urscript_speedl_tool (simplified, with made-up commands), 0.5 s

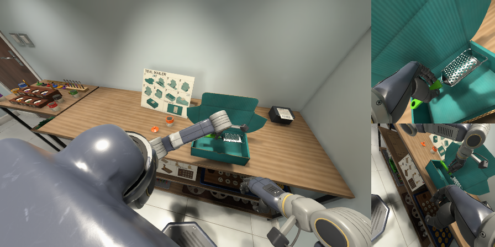R 227 499 123, 0 100 0, -36 0 93, 40, tips 15 20 124, 21 75 125, 4 74 125, -13 75 121, -27 77 110. L 172 531 444, 0 100 0, -24 0 -97, 16, tips 14 -28 125, 21 -60 125, 4 -57 126, -13 -54 121, -28 -55 109. Base. Head 43 45. Camera 640, 0 70 71, 100 0 0

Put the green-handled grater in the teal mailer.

right: speedl(in_tool([0.000, 0.000, 0.000, 0.00, 0.00, 0.00]), a=5)
right: rq_move(149)
right: set_thumb([0.000, 0.000, 0.000])
right: set_index([0.000, 0.000, 0.000])
right: set_middle([0.000, 0.000, 0.000])
right: set_ring([0.000, 0.000, 0.000])
right: set_little([0.000, 0.000, 0.000])
left: speedl(in_tool([0.002, -0.002, 0.159, -0.01, 0.00, -0.02]), a=5)
left: rq_move(252)
left: set_thumb([0.000, 0.000, 0.000])
left: set_index([0.000, 0.000, 0.000])
left: set_middle([0.000, 0.000, 0.000])
left: set_ring([0.000, 0.000, 0.000])
left: set_little([0.000, 0.000, 0.000])
set_base([0.000, 0.000, 0.000])
set_head([0.00, 0.00])
